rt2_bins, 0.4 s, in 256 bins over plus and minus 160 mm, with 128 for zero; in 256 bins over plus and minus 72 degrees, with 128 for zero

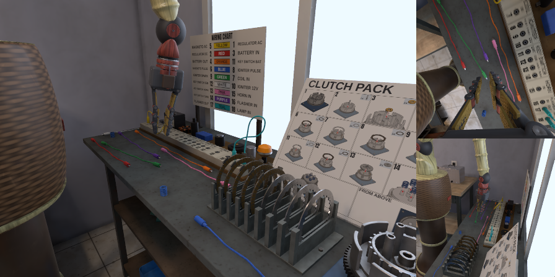R 464 -25 122, -14 11 -98, 93 -33 -17, 20. Camera 104 -704 330, 59 74 -31, 78 -63 -3

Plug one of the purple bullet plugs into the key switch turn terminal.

0 130 173 105 111 119 158 216
